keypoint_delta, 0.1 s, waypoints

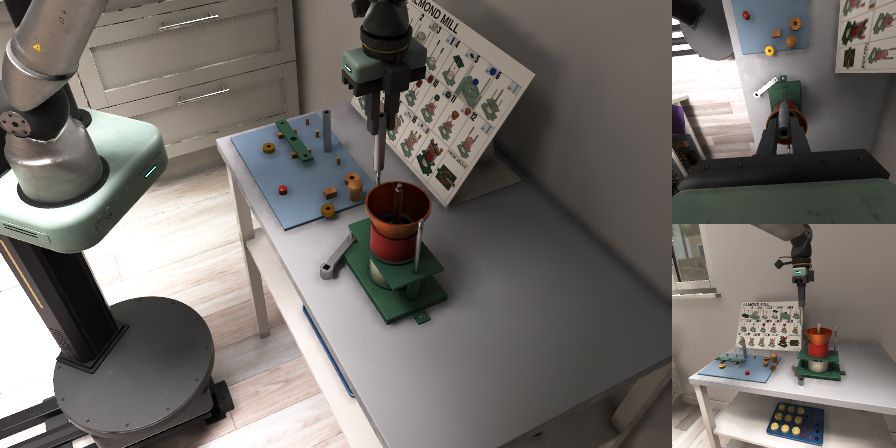R 62 514 728, 0 100 0, 90 0 43, 17. Camera 806, -1 71 71, 100 1 0

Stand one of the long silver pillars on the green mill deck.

R500507500515500507484499493
